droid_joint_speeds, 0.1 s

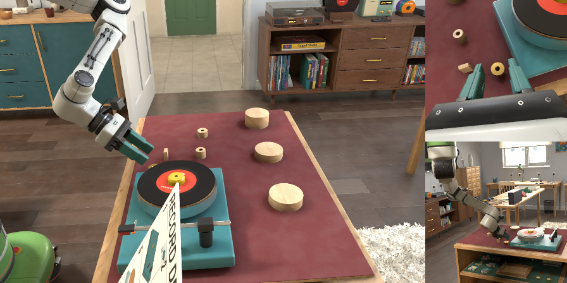R joints -35 67 131 121 4 -79 74, 717 -140 71, 75 -13 -64, -16 -99 0, 44. Torso joints 558. Base. Camera 869 -949 562, 3 87 -50, 100 -5 -3

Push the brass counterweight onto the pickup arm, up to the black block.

[0.07, -0.10, 0.02, -0.26, 0.06, 0.14, -0.04, 0.53, 0.000, 0.000, 0.000, 0.00]
